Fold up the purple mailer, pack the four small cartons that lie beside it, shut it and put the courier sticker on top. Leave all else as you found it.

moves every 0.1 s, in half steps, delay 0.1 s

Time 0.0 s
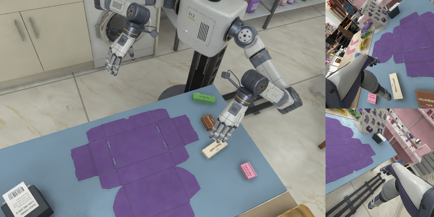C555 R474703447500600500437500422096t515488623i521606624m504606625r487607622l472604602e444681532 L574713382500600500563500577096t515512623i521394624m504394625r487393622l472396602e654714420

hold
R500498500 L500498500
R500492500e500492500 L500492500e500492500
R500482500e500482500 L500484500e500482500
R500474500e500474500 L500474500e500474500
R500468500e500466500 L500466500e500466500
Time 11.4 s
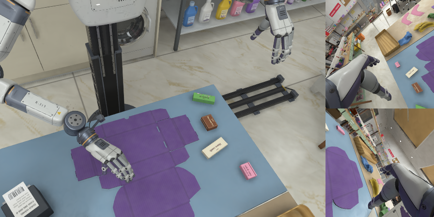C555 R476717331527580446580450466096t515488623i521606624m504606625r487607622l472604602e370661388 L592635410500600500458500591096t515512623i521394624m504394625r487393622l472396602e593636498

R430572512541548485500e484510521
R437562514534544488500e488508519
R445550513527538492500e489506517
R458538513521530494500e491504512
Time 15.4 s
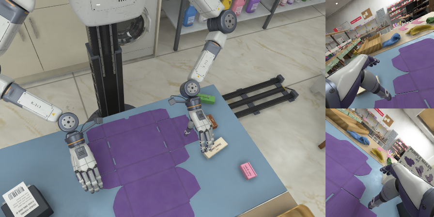C555 R455737336518593469546464419096t515488623i521606624m504606625r487607622l472604602e365664395 L553737377497591460447533578096t515512623i521394624m504394625r487393622l472396602e576666483

R500580500m500488500r500488500 L500580500t500488501m500512500r500512500
R501576502t500512500i500489500m500488500r500488500l501493503 L499576503t500488500i500511500m500512500r500512500l501507503
Rt500511500i500489500m500488500r500488500l501489503 L500536500t500489500i500511500m500512500r500512500l501511503
R500504500t500513500i500488500m500488500r500488500l500488502 Lt500488500i500512500m500512500r500512500l500512502e500498494
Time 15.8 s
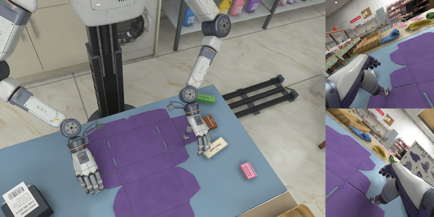C555 R455747336518593469546464419080t515499624i521594625m504595625r488595622l472596607e369670398 L553748377496591460447532578080t515501625i521406625m504406625r488405622l472404607e570672482

Rt500513500i500489500m500488500r500488500l499489500 Lt500487500i500511500m500512500r500512500l499511500
Rt500511500i500489500m500488500r500488500l499493499 Lt500489500i500511500m500512500r500512500
Rt500510500i500488500m500488500r500488500l500491499 Lt500490500i500512500m500512500r500512500l500509499
Rt500509500i500493500m500495500r500495500l500495500 Lt500491500i500507500m500505500r500505500l500505500
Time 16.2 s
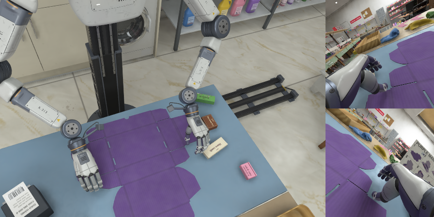C555 R455749337518593469546464419046t515516624i521578626m504577625r488577622l472579609e370670399 L553750377497591459447533578046t515484625i521422626m504423625r488423622l472421609e570671481

Rt500504500i500494500m500495500r500495500l500495500 L500500500t500492500i500506500m500505500r500505500l500506500
Rt500503500m500496500l500496500 L500500500t500497500m500504500l500504500
Rm500499500 L502500499m500501500r500503500
Rt501510498i500494499m500498499 Lt500493498i500505499m500503499
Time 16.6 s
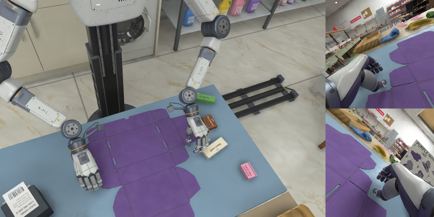C555 R455749337518593469546464419030t515524625i521568626m504569625r488569622l472572609e370670399 L553750377497591460447533578028t515475625i521432626m504431625r488431622l472428609e570671481

Rt500503499i500498499 Lt500499500i500501500m500501500
Rt499500500i500501500m500499500 Li500499500
Rt499497501
R500504500t500498501 L498504501i500499500
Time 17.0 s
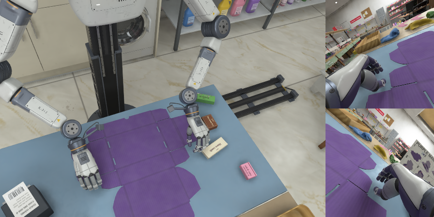C555 R455749337518593469546464419023t515528624i521565625m504567625r488568622l472570609e370670399 L553750377497591460447533578025t515473624i521434625m504433625r488432622l472430609e570671481

R498514501e506502498 L498512501
R498522501 L497522499
R497524499 L497526499
R498522501 L498524501
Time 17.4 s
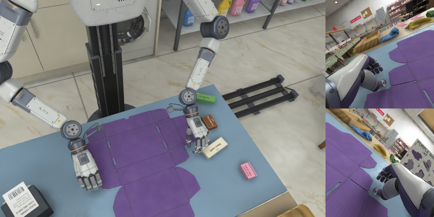C555 R455752337518593469546464419026t515526625i521567625m504567625r488568622l472570609e371671399 L553752377497591460447533578026t515474625i521433625m504433625r488432622l472430609e569672481

R498514501
hold
Rt500496501
Rt500495501 Lt499504501
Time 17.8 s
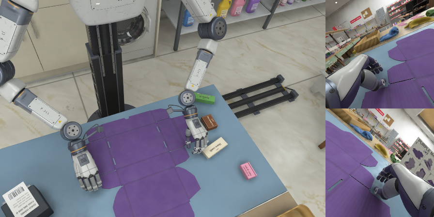C555 R455754337518593468546464419023t515530624i521567625m504567625r488568622l472570609e372672400 L552754377497591459447533578023t516471624i521433625m504433625r488432622l472430609e567674480

R501508497t500494501 Lt499505501
R503504503 L496504499
R506498511t500493501 L489500504t499506501
R501498525t500493501 L479498518t499507501
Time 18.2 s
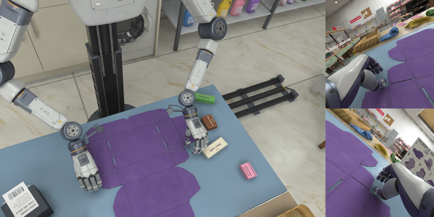C555 R455754337518593469545464419023t515529624i521567625m504567625r488568622l472570609e372672399 L552754377497591459447533578023t515471624i521433625m504433625r488432622l472430609e567674480

R486498539t500493501 L472498535
R471500555 L463500558e505500537
R460500567 L456502573t499505501e503500545
R455502576 L450502581t500503501e502500552
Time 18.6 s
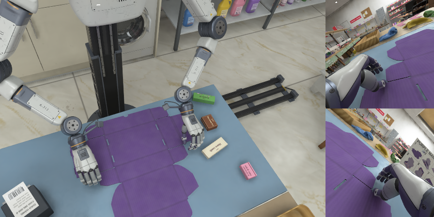C555 R454753342517593469546464419027t515525624i521567625m504567625r488568622l472570609e367671403 L548753381497591459447533578027t515474624i521433625m504433625r488432622l472430609e568674485

R454502578t500498501 L449502584e498502554
R454502578 L449504584e495500553
R455502576t501499500 L452504581t500502500e494500549
R461502565 L461502569e495500540
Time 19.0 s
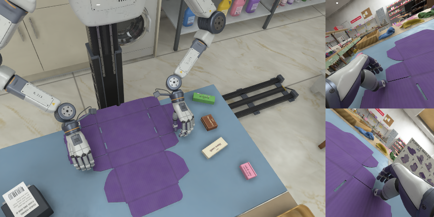C555 R444753359518593468545464419028t515525625i521567625m504567625r488568622l472570609e358668410 L537753399497591459447533578027t515475625i521433625m504433625r488432622l472430609e568674495

R471500549t501496500i500503500m500503500r500503500l500503500 L468500554t500505500i500497500m500497500r500497500l500497500
R487480522t500493500i500505500m500505500r500505500l500505500 L486482526t500510500i500494500m500494500r500494500l500494500
R499456503503502501500t500495500i500504500m500504500r500503500l500503500e482472485 L504458501t500507500i500497500m500497500r500497500l500497500
R526454525508502504500t500497500i500503500m500503500r500503500l500503500e495486487 L520444484501504515500t500509500i500492500m500492500r500492500l500493500
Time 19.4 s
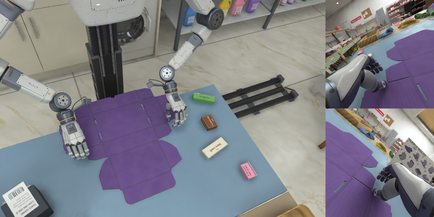C555 R438752369518593469546464419033t516522625i521570625m504570625r488571622l472573609e353665414 L531752410497591460447533578034t515479625i521430625m504430625r488429622l472427609e567674502

R551470567513504506500t499500500i500502500e513514502 L526444478503508531500t500501500i500497500m500496500r500497500l500497500
R569490605515504507500e531542521 L527454480504510547500t500503500i500494500m500493500r500494500l500494500
R573496614516504509500t500501500e542554529 L526466482505512556500t500500499i500497500m500497500l500497500
R574500618518504508500e551562537 L524476483507512561500t500502500i500496500m500497500r500496500l500496500
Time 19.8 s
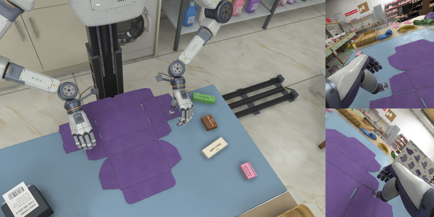C555 R444745377515595474545470416039t515520625i521573625m504573625r488574622l472576609e354667414 L534742407483590461445525580045t515485625i521424626m504424625r488424622l472422609e576664503

R572500612518504508500e558562543 L520484484507512561500
R572502612518504508500e566562549 L517488483506512559500
R574502612518504508500e573560555 L518492485504512560500
R573502616518504508500e578556559 L518494485505512562500
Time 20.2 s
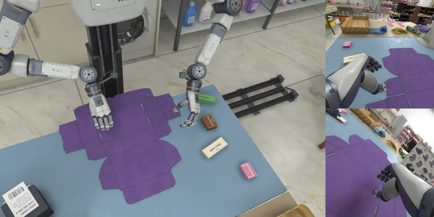C555 R460745404507599486543485411038t515520625i521573625m504573625r488574622l472576609e365679422 L537737404440574469449495586051t515487625i521420626m504420625r488420622l472417609e583656502

R571502610516504509500e580548563 L517494488505512562500
R557522588513504508500e568536552 L514494486506512559500
R538544559510502505500 L512498485506514559500
R518542527 L511498483506514559500
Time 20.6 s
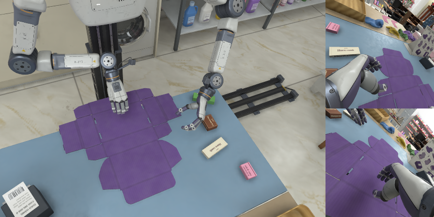C555 R474747426501600497541497409038t515520625i521573625m504573625r488574622l472576609e381689434 L539735401413543477463473589051t515487625i521420626m504420625r488419622l472417609e583656496

R505520509 L509498484506512557500
L505498490504508541500
hold
hold
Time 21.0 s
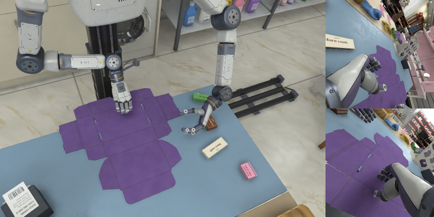C555 R476752430500600500541500409038t515520625i521573625m504573625r488574622l472576609e384690437 L541733398401508485483459590051t515487625i521420626m504420625r487419622l472417609e579663484

hold
hold
hold
hold
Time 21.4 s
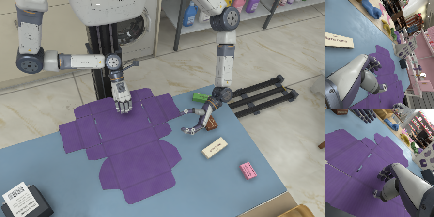C555 R476752430500600500541500409038t515520625i521573625m504573625r488574622l472576609e384690437 L541733399401506486484459590051t515487625i521420626m504420625r488419622l472417609e578663484

L498502501
hold
hold
hold
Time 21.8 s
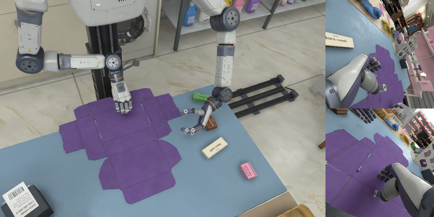C555 R476752430500600500541500409038t515520625i521573625m504573625r488574622l472576609e384690437 L541733399401507486484459590051t515487625i521420626m504420625r487419622l472417609e578663484

R506516487
R511530477
R508524482492502496500
R501514496483502493500
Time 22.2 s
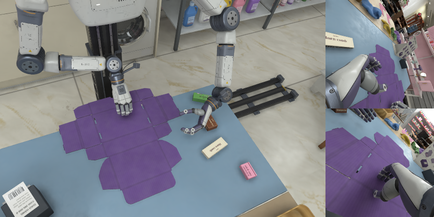C555 R477755428501600500541499409039t514518625i521571625m504573625r488574622l472576609e385691436 L541733399401507486484459590051t515487625i521420626m504420625r487419622l472417609e578663484

R496516501473500489500i501505501m500502501
R496516501466500487500t502506499i501506501e499502515
R496516501463500486500i501507501m500503501e503502516
R496516501463500486500t502507499i501507501e510504516
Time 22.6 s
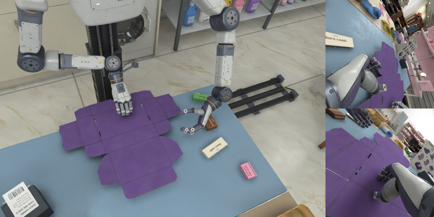C555 R477755428507599487540485410040t514516625i521569624m504572625r488574622l472576609e385691439 L541733399401507486484459590051t515487625i521420626m504420625r488419622l472417609e578663484

R497516499466500487500t502508499i500507501m500503501e513504512
R499514496470502487500t501506500i500502501m500501501 L497502497
R502512493482502492500t501509499i500498500m500498500 L471502491
Rt502513498i500495499m500497499 L444504486
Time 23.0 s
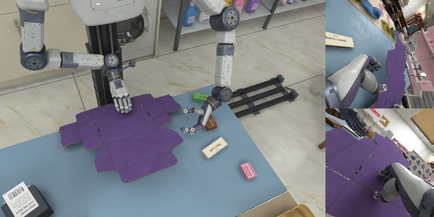C555 R477755429517591461537458417040t514517624i521572625m504573625r488574622l472576609e386691442 L540733399401507486484459590051t515487625i521420626m504420625r487419622l472417609e578663484

L426504484
Rt501510499i500497500m500499500 L424506484
Rt501506500i500499501 L424506484
Rt501504500m500501501 L430504487
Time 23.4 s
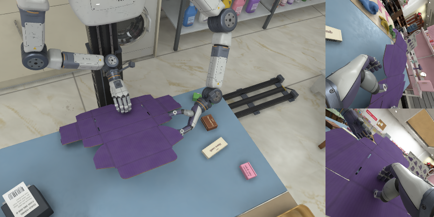C555 R477755429519589459536455418034t514521624i521570624m504571624r488574622l472576609e387691442 L527734397401507486484459590051t515487625i521420626m504420625r488419622l472417609e576666484

Rt501503500i500501500 L445492494497502499500
R502510489501500502500t501502500m500501500 L462484501495502498500
R502510489508500506500i500502500m500501500 L482488502490500497500
R504510486518500508500t501501500 L494502502488500496500
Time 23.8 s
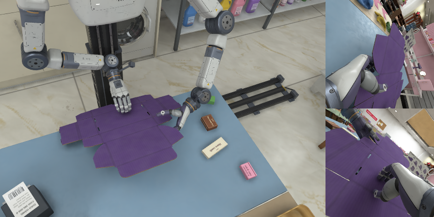C555 R477755429519589459536455418034t514521624i521570624m504571624r488574622l472576609e386691442 L515732396401507486485461591052t515487625i521419626m504420625r488419622l472417609e574668484

R503510484528500513500i500503501m500502501 L499512503483500493500i500501500
R503510484533500516500 L497514503480500490500
R503512484536500519500 L493518511475500490500i500504500
R502514487538500518500t500498500i500506502m500505502 L492518518470500487500
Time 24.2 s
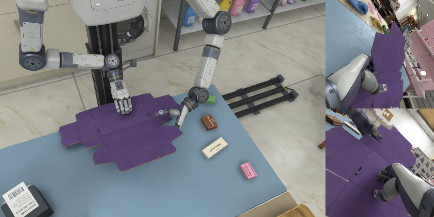C555 R477755428513596474538471412032t515522624i521568624m504569624r488574622l472576609e385691441 L514734396402511485483472594053t515487625i521417625m504420625r487419622l472417609e571671487

R500516489536500517500i500508502m500506502 L487516530466500482500i501506500
R500518489531500516500t500499500i501510503m500508503e511502477 L482510540463500479500
R499520492524500515500i501511503m500509503e512502479 L478502550460502476500i501508500
R498522494519498510500i501513503m500510503 L474496558457502475500i500509499
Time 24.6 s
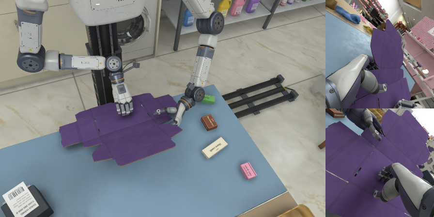C555 R478753427503600495540494409032t515520624i521566623m504568623r488573621l472576609e385691438 L512737401403518482481496598054t515487625i521416626m504420625r488419622l472417609e566676493

Ri501516504m499512504r500502501 L473496561462500475500i500510499
Ri501511503m500508503r500499501l500497500 L470502566464500477500i500511499
R499524492t500505500i500505502m500504502 L471510561469500479500i501513499
R500524489t501512498i500500501m500500501r500496500l500495500 L472516559470498481500i501513499
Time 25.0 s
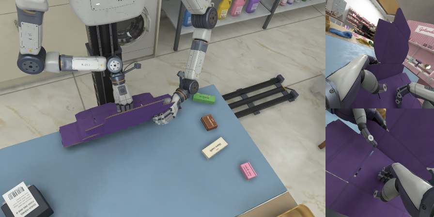C555 R478753427500600501541501409032t515520624i521566624m504568624r488573621l472575609e386691436 L507736413408529475482525595054t515487625i521415625m504420625r488419622l472417609e561677506

R500522489t502521495i500496499m500498500 L478522550472498482500i501511499
R499520492t502521494i500495500m500498501r500496501l500495500 L480526545477498483500e459514534
R499516492t502521493i500493499m500497500r500498501 L484526538480500486500
R498512494i500494499m500497500 L485522531486500490500i500505500
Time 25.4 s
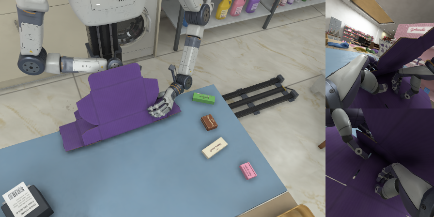C555 R479755425500600502541502409005t517540620i521558622m504562622r488566621l472570609e387691435 L503741422413536467485545588050t515487625i522424625m504420626r488419622l472417609e554680514

Rt500506499m500498501 L491512516492500494500i499503500
Rt498482506i500511504m500506504 Li499504500
Ri500513505m499508505 L495504504i500504500
Ri500514505m499510505
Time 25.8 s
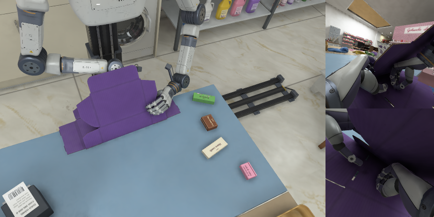C555 R479755425499600503541503409000t516543620i521555622m504559622r488564621l472567609e387691435 L502743426415538464487552585051t515487625i521421625m504420626r488419622l472417609e550681516

R497510497t499488503i501514504m499510504
Rt500491502i501515504m500511504
Rt500491502i501516504m500511504
Rt500491502i501516503m500511504
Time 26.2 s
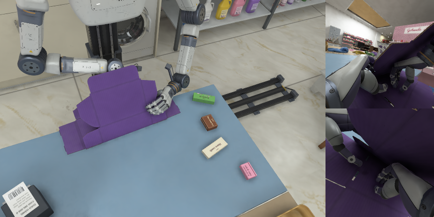C555 R479755425500600503541503409013t515532624i521559624m504562624r488565622l472567609e387691435 L502743426415538464487552585052t515487625i521420625m504419626r488419622l472417609e550681516

Ri501517503 Lm500501499
Ri501517503m499511504 L497502499503502501500i500505500m500502499
Ri501517503 L503490484511502507500
L511478466522504513500
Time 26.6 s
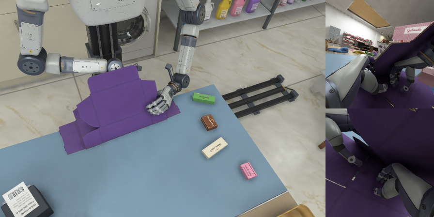C555 R479755425500600503541503409020t515528625i521562625m504564625r488565622l472567609e387691435 L502743426415537464487552585052t515487625i521420625m504419625r488419622l472417609e550681516

Ri500516502m499510503 L523470445531504521500
Rt500502500 L530472430535504526500i500501500m500499501
Rt500504499m500510503 L534482422537502527500
Rt500505499 L536494421542502528500i501499500
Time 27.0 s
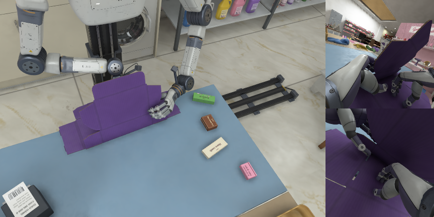C555 R479754426500600503541502409027t515524625i521566625m504565625r488565622l472567609e387691435 L505738417409531473483533593049t515487625i521424625m504420625r488419622l472417609e558679510

Rt500505499m500509503 L534508424547502530500i501498500
R497512492t500502500 L541516430549502531500t500494500i500506500m500506500r500506500l500506500
R500498487503502503500i501512502 L572506464535500520500t500488500i500511500m500513500r500512500l500512500
R502482476506502504500 L606490500515498507500t500495500i499506500m500506500r500505500l500505500
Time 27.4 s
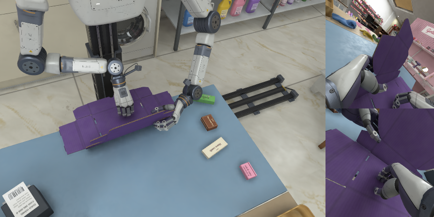C555 R479754425500600502541502409024t515529625i521568626m504566626r488565622l472567609e387691435 L512738403403518482482499598048t515485625i522424626m504421626r488421622l472419609e564677494

R510480456511500507500i500504501m500504502 L612484541503494501500t500495500i500506500m500506500r500506500l500505500
R520484438515500507500i499491499m500496499 L588486568496490501500t500496500i500506500m500506500r500505500l500505500
R522492424518500508500i499488498m500492497e532500442 L531496599494484502500t500495500
R521494427518500508500i500490498m500493497 L484506610493480505500t500494500i500506500m500506500r500506500l501505500
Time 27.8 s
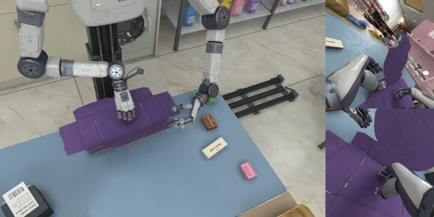C555 R481751417496600509540510409030t515529625i521575627m504572628r488565622l472567609e389691430 L532735408403516480478492597029t515477625i521434626m504432626r487431622l472428609e572670498

R512496451i500495499 L470508577495486504500t500494500i500506500m500506500r500506500l501505500
R506498481504500501500 L485504531t500494500i500506500m500506500r500506500l500505500
Rm500499500 Lt500494499i500507499m500506499r500506500l500505500
Lt500494499i500507499m500506499r500506500l500505500
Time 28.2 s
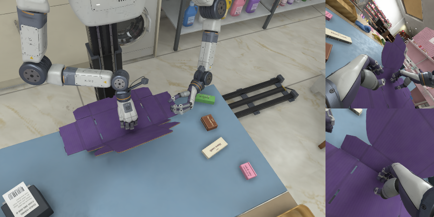C555 R483750408492598517540519410022t515529625i521565625m504566625r488565622l472567609e393691423 L529736423406514470469495595014t515470625i521442626m504440626r487438622l473435609e570668512

Lt500495500i500506500m500506500r500506500l500505500
Lt500496500m500505500r500506500l500505500
Lt500496500m500504500r500505500l500505500
R498502501 Lt500495500m500503500l500505500
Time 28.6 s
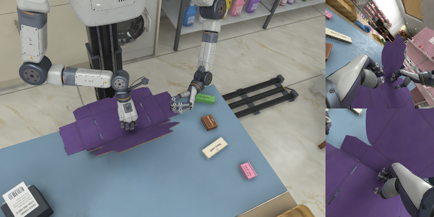C555 R483750407493598517540519410021t515529625i521565625m504565625r488565622l472567609e393691423 L529736423406513470469495595001t515463624i521449626m504447626r487446622l472441609e570669512

Lt500495500l500504500
Lt500498500
Lt501492497i499505498m500502499
Lt502485494i499509496m500504498
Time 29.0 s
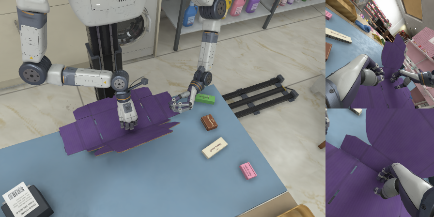C555 R483751407493598517540519410021t515529625i521565625m504565625r488565622l472567609e393691423 L529736423405513470469495595000t515459624i521449626m504450625r487449622l472447609e570669512

Lt502480492i499511495m500505497
L498500507t502488496i499508497m500503499
L481506547496492501500t501498499i499503499m501500500
L461510594495482504500t501500499i499503499m501500500
L448514627493474505500i500503499
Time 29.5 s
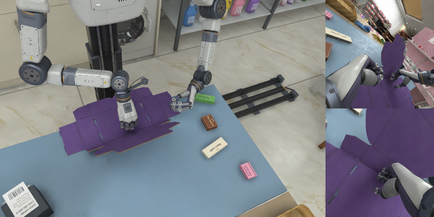C555 R483751407493598517540519410021t515529625i521565625m504565625r488565622l472567609e393691423 L528736425406513469468496595000t514457624i521448626m504451625r487449622l472447609e569668514

L447512631493474505500
L446518630493476505500
L451526617493478505500
L457546594495482504500
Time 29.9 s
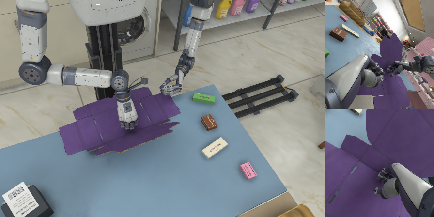C555 R483751408493598517540519410021t515529625i521565625m504565625r488565622l472567609e393691423 L518739451413509452452498588000t515459623i522449626m504451625r487449622l472447609e558667533

L462566571497490503500
L470580547496496501500
L477584531
L484580521500500500500
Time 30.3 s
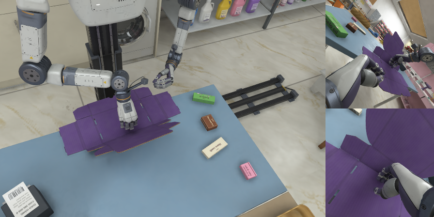C555 R483751408493598517540519410021t515529625i521565625m504565625r488565622l472567609e393691423 L510751466417505444444500583000t515459623i522449626m504451625r487449622l472447609e544675535

L485574516
L487558511
L492530507
hold
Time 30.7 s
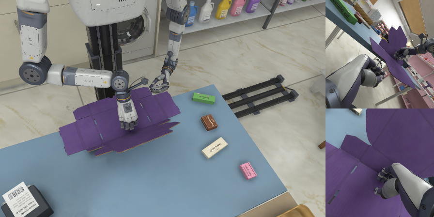C555 R483751407493598517540519410021t515529625i521565625m504565625r488565622l472567609e393691423 L507765470417505444444500583000t515459623i522449626m504451625r487449622l472447609e532687521

L501502502
hold
hold
Lt501497500i499503499
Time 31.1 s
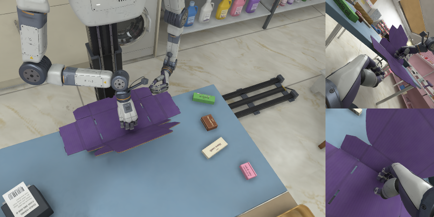C555 R483751408493598517540519410021t515529625i521565625m504565625r488565622l472567609e393691423 L507767471417505444444500583000t515459623i522449626m504451625r487449622l472447609e531688519

hold
hold
L503498501
hold
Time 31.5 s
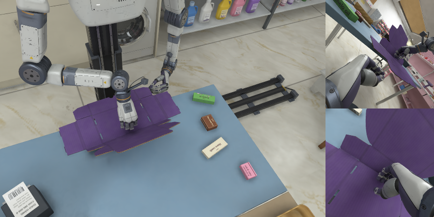C555 R483751407493598517540519410021t515529625i521565625m504565625r488565622l472567609e393691423 L507767470417505444444500583000t515459624i521449626m504451625r487449622l472447609e531688519

Lt500497499i500503499
hold
hold
R501510502500498500500 L465502480500498500500
R503522503500494500500 L433504460500496500500
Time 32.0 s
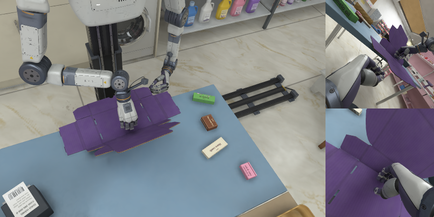C555 R483751407493598517540519410021t515529625i521565625m504565625r488565622l472567609e393691423 L507766471417506444444500583000t515458624i521449626m504451625r487449622l472447609e531687520

R501528504500494500500 L412504449
R501526502500494500500 L415504452500496500500
R499520504 L421498456500496500500
L433490460500496500500
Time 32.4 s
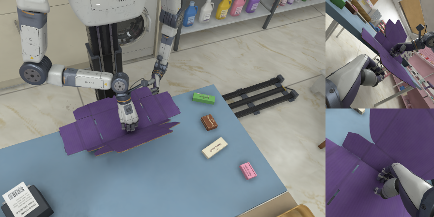C555 R484754408493598517543518411020t515529625i521563625m504564625r488565622l472567609e394691423 L494767463418505443443500582000t515458624i521449626m504451625r487449622l472447609e524689519

Ri501505502m500503501 L462478475
L484466491499498498500
Ri501507503m500504502 L493458498496492482500
Rm500505502 L489456498492488465500
